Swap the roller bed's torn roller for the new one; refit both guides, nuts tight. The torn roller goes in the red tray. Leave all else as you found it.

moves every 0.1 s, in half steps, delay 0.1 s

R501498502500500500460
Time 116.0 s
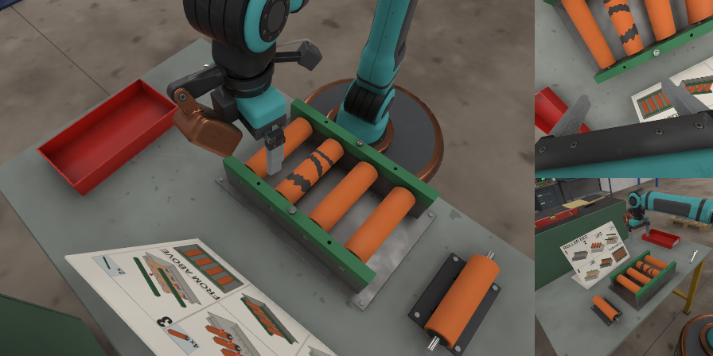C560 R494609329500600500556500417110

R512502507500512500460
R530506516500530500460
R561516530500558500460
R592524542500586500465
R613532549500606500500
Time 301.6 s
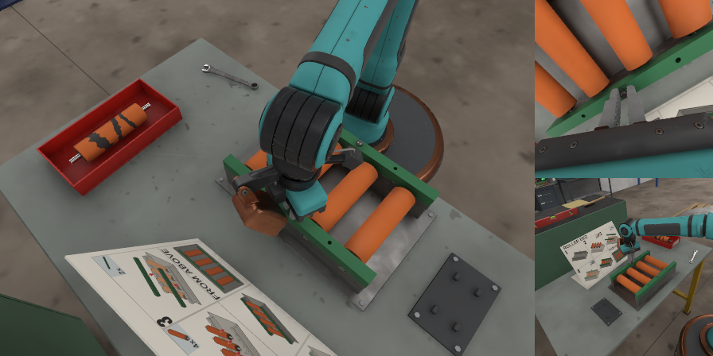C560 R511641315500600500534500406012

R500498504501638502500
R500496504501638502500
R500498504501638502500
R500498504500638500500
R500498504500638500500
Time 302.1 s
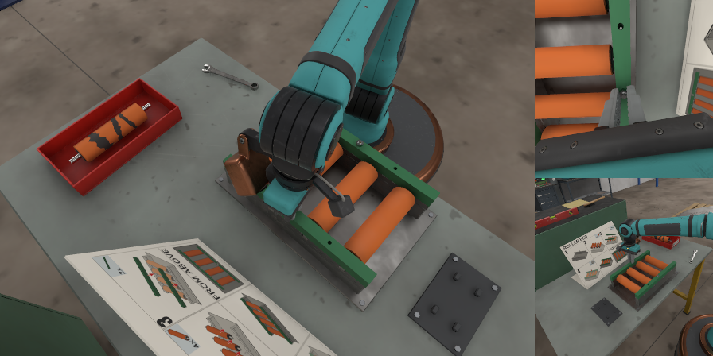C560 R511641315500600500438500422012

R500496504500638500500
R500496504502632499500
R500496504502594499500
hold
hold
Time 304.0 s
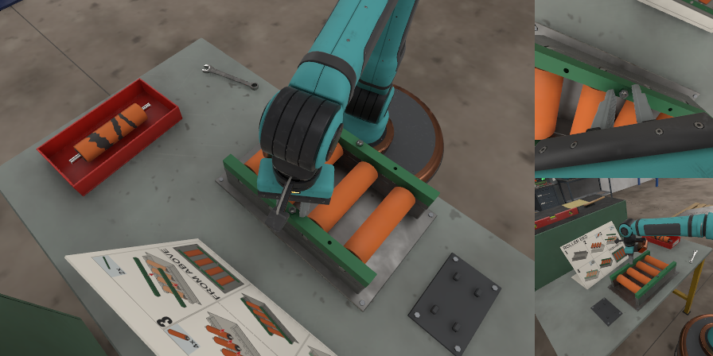C560 R511641315500600500401500512026

R480442554500438500500
R467456587500412500500
R457478612500394500500
R453488623500386500500
R451494624501384502500
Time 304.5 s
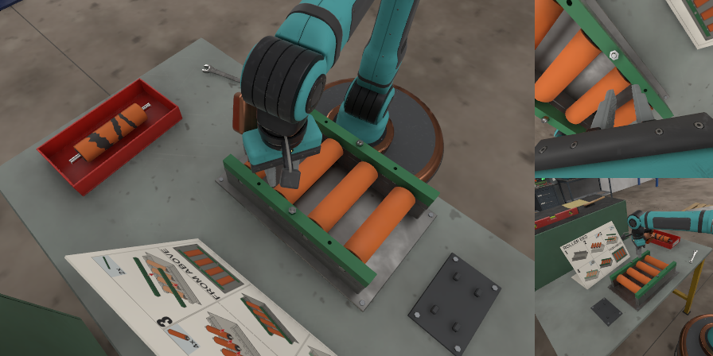C560 R505632329501600500409500459026

R451498622501384502500
R452498621501386502500
R453498619500386500500
R454498620501386502500
R453498619501386502500
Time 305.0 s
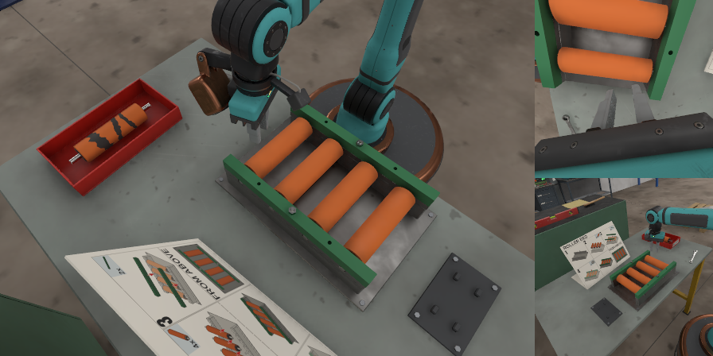C560 R495632355501600500470500405026

R454500620501388502500
R453498619500388500500
R453498619500390500500
R454498616501390502500
R456498615501390502500
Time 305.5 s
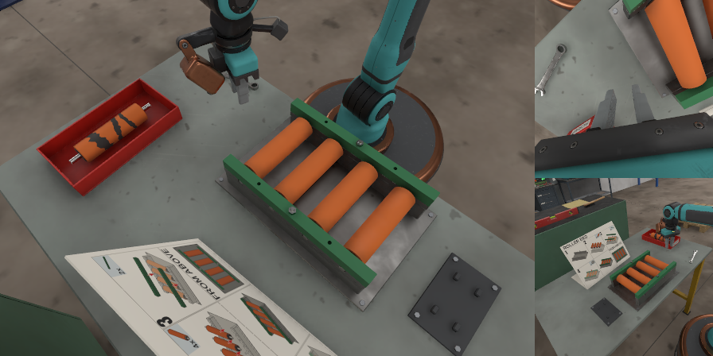C560 R484632379501600499550499413026

R455500613501390502500
R455498613501392502500
R455498613501392502500
R455496613501392502500
R455498613501392502500
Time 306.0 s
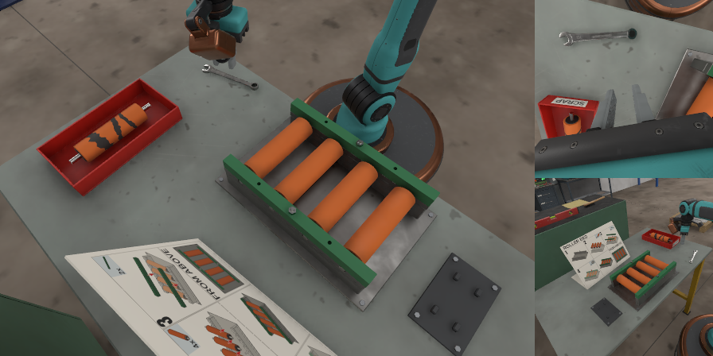C560 R475632403500600499597500475026

R455500613503392501500
R457506612503392501500
R460526604503388501500
R463550594503386501500
R473566564503398501500
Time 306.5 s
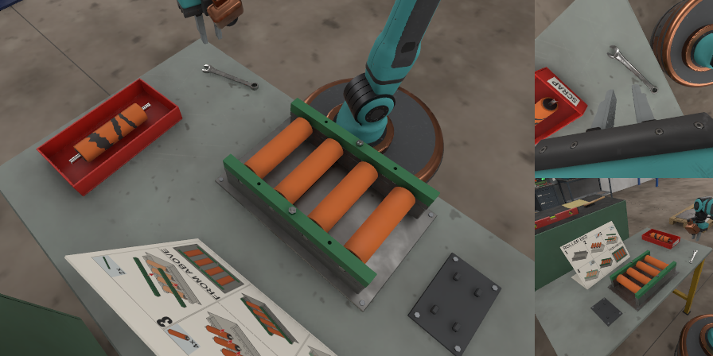C560 R465635426500600499585501553026

R488568535503418501500
R496548511502448499500
R503526501
hold
R502500499
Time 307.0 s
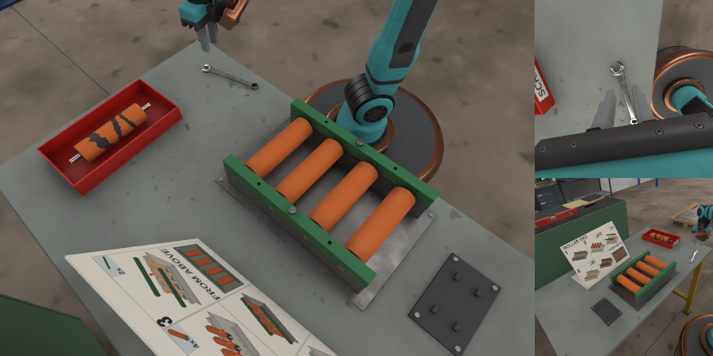C560 R463645433501600500551500586026

hold
hold
hold
R504498498
hold
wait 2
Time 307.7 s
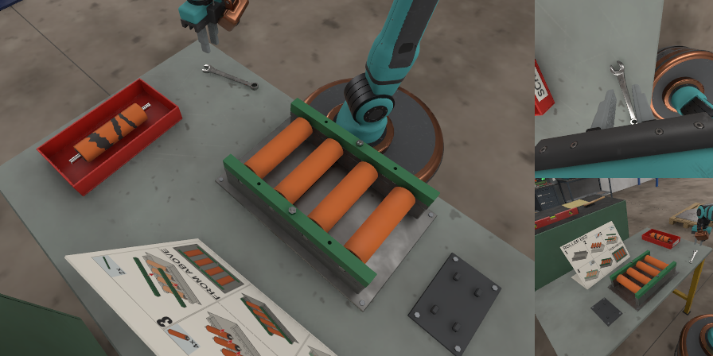C560 R463646432500600500552500586026

R518516487499496503500
R533534477499494503500
R545552469500492500500
R542558473500492500500
R532562478
R522562485500496500500
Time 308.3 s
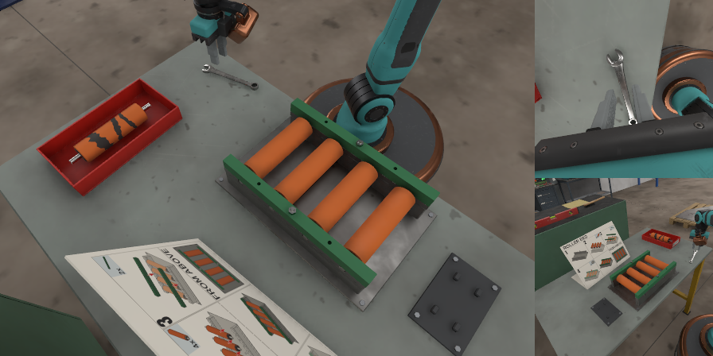C560 R468653428500600500548500588026

R513552494
R505540497500498500500
R504522500
hold
hold
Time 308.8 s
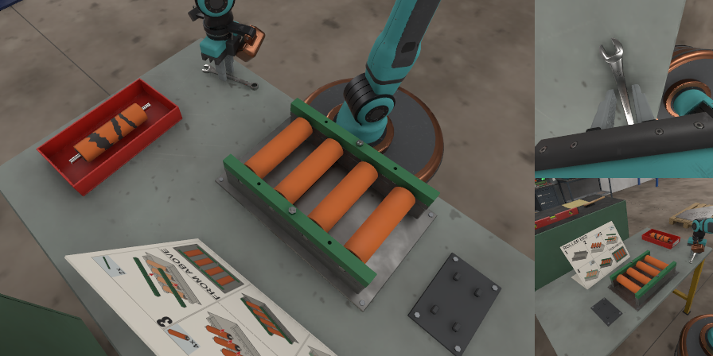C560 R471664426500600500546500589026

hold
R500498500500500500474
hold
hold
hold
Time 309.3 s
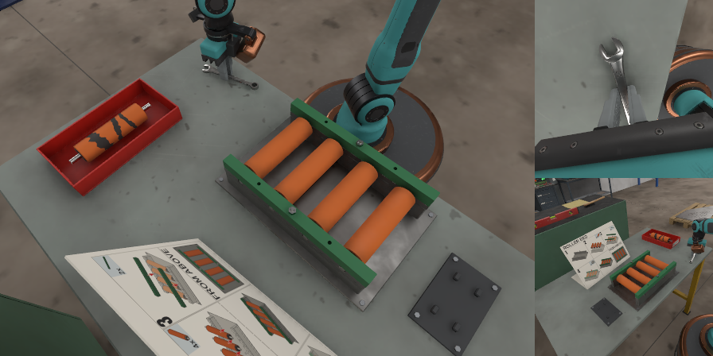C560 R471664426500600500546500589013

R503494501
R503470501
R503440501
R503398501
R502370499
R509358487500496500500
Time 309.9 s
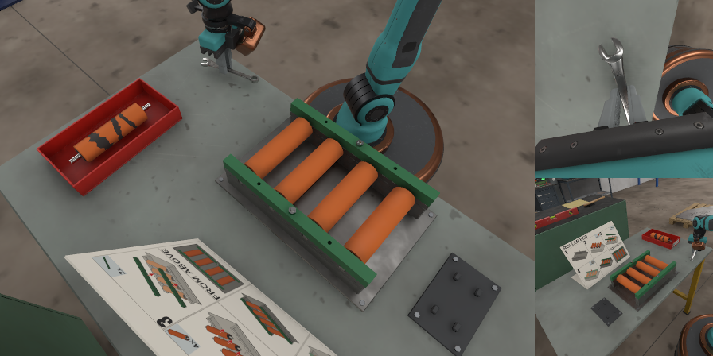C560 R471656426500600500546500589013

R520366468500492500500
R540404432500486500500
R557444399500482500500
R571480372499480498500
R576494363497478499500
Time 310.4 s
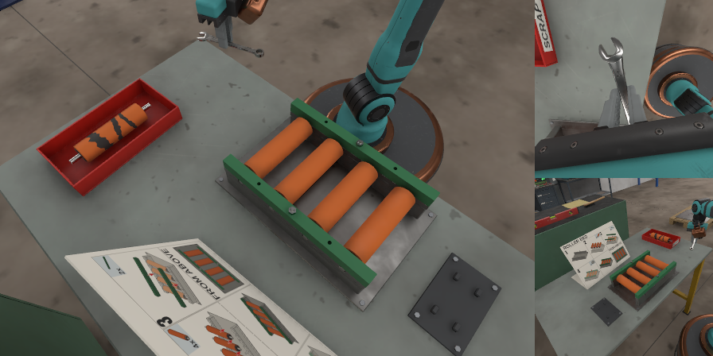C560 R476632417499600501540500591013

R577498362497478499500
R578498364497478499500
R578498364497478499500
R577500362497478499500
R579500361499478498500
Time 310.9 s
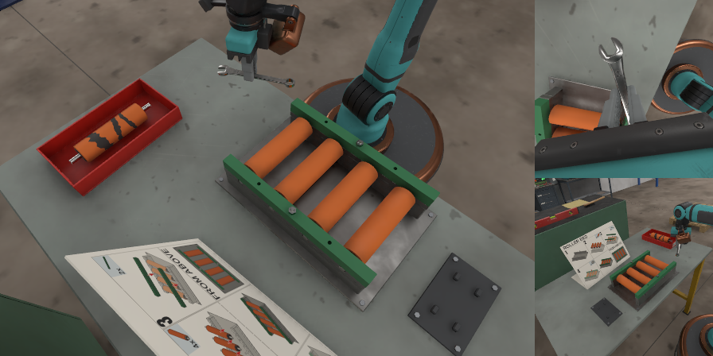C560 R492632388499600501526500597013

R579500361499478498500
R577500362499478498500
R577500362497478499500
R577500362497478499500
R577498362497478499500
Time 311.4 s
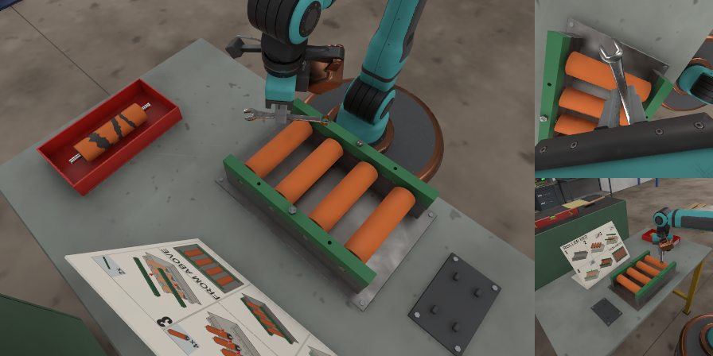C560 R508632359499600501510499599013

R577500362499478498500
R578500364499478498500
R574508368499478498500
R568516380497480499500
R547532415497484499500
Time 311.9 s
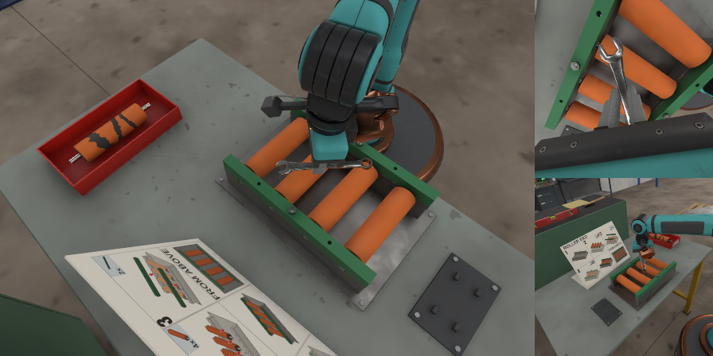C560 R524632330500600501494499600013

R528540453
R511534486
hold
hold
hold
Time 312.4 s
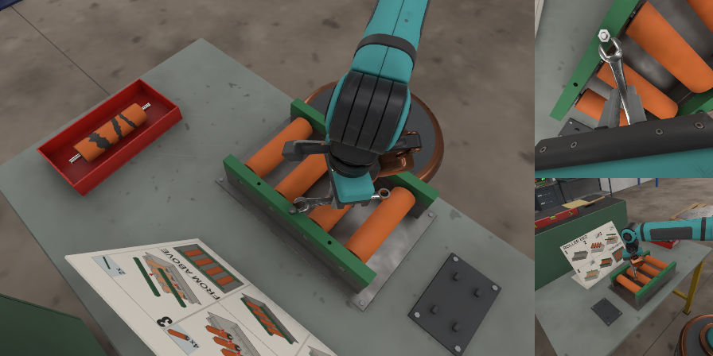C560 R531638319500600500487500599013

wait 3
R499496503
hold
hold
R500500504500498500500
R501504506499496503500
R499508507500496504500
R499508507498496505500
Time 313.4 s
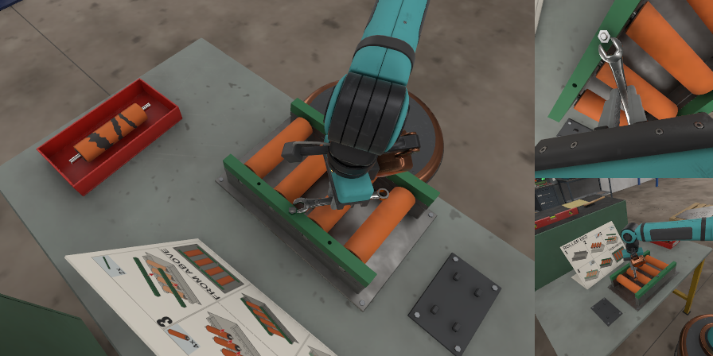C560 R530639319499600500486500599013

R498506505
R497502504499498503500
R496498502
R496496500
R493496499499500498500
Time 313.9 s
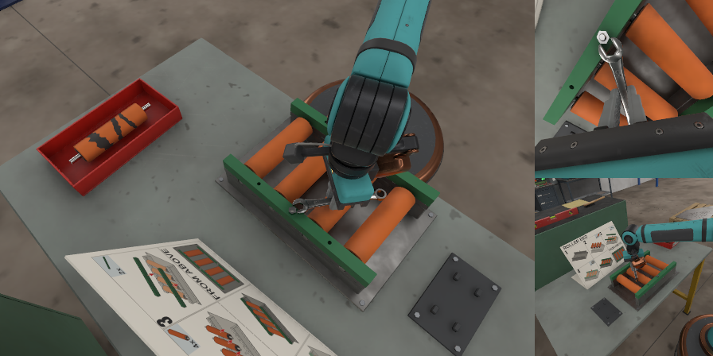C560 R530641320497600500484500599013

R488496499
R488498499500500496500
R490498498
R490498498
R490498498
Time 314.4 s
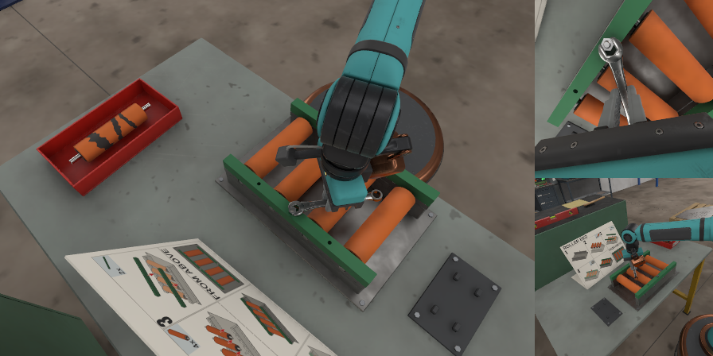C560 R528641319499600499484500599013

hold
hold
R499496503
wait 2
R500496487500532500500
R500496469500562500500
R499496456500582500500
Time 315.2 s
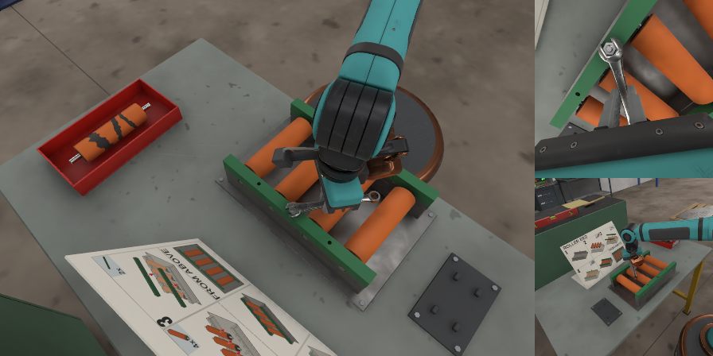C560 R527641318500600500487500599013

R494496456498582501500
R489498459498578501500
R483498461498576501500
R479498461498576501500
R474498464496576502500
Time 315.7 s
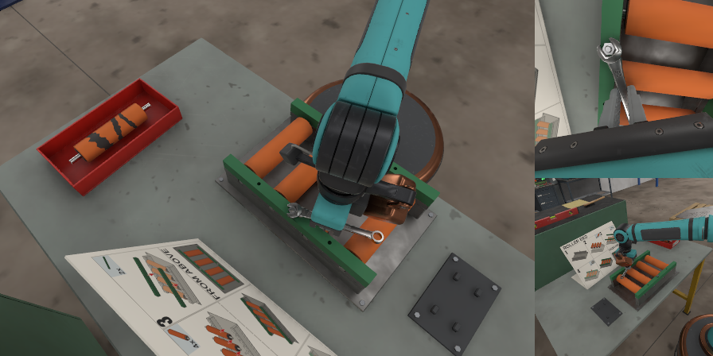C560 R526640309500600501542499591013

R470498466496576502500
R468498471496572502500
R474498479496552502500
R483498488496530502500
hold
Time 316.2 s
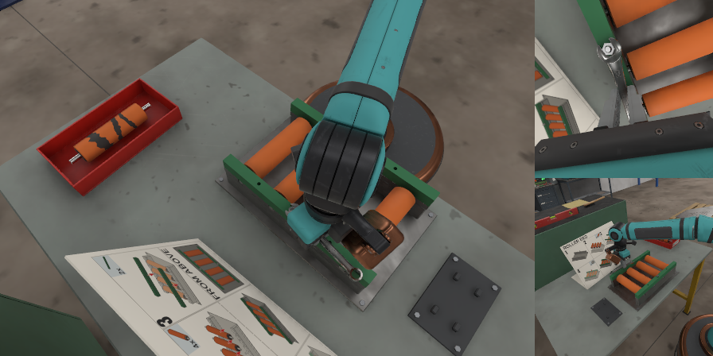C560 R521640303501600501581498559013

hold
R493498499
hold
R496498502496496502500
R502498504496490502500
R504498507497486504500
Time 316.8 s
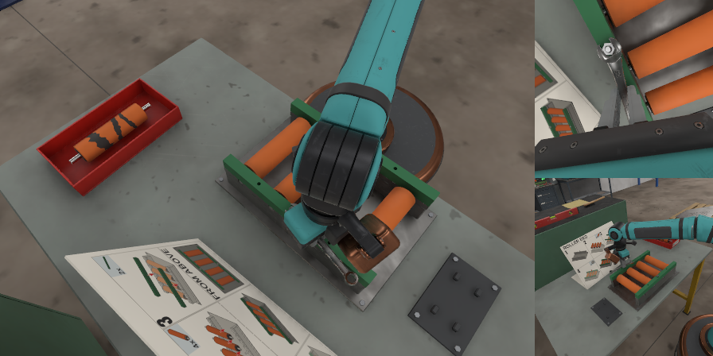C560 R521640302501600501582499557013

R506498508499484503500
hold
R504496505500492500500
R507496501
R510496497
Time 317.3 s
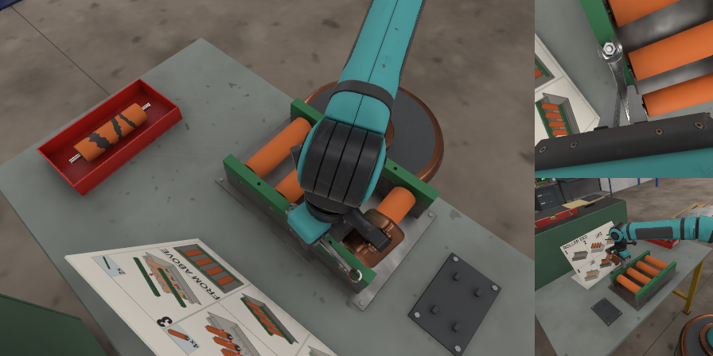C560 R522641303500600500577500563013

R514496493
R516496492
R514496493
R514496497500496500500
R520494513500472500500
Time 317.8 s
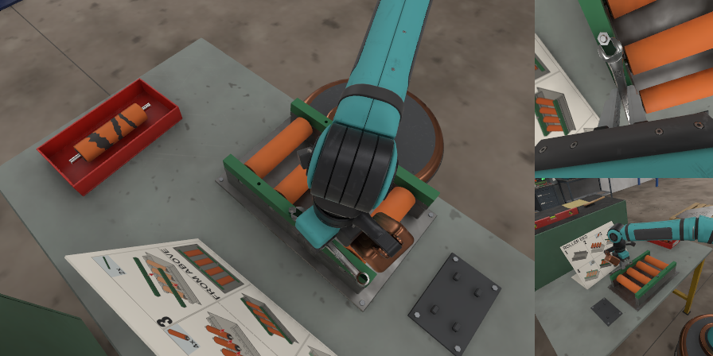C560 R525641301500600500577500564013

R531494532500442500500
R533492549498420501500
R531492558500414500500
R521494561500412500500
R512498561502412499500
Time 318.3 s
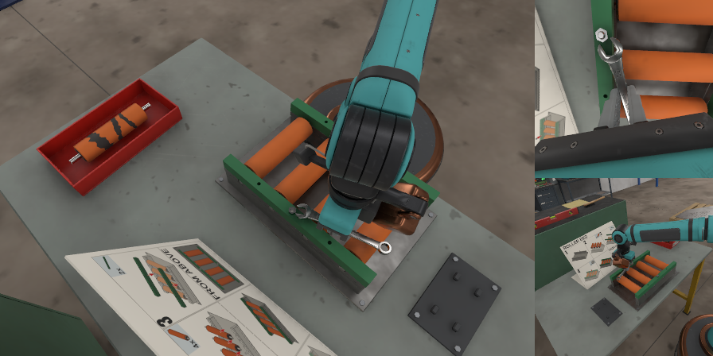C560 R530640309499600500541501591013

R501500562500412500500
R495502558500418500500
R494500543500442500500
hold
R499498507502490499500
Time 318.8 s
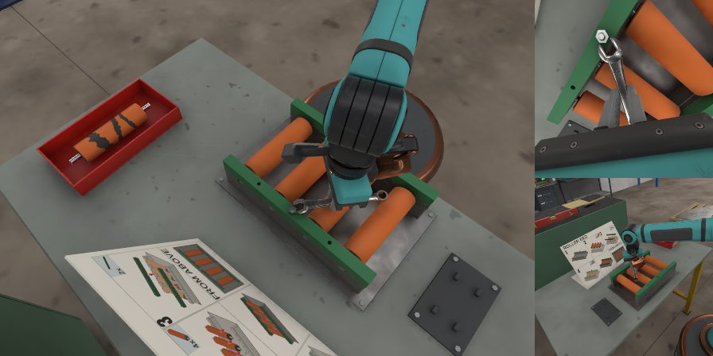C560 R530640320500600499485501599013

hold
hold
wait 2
R500496504498500505500
R500496504498500510500
R500496504
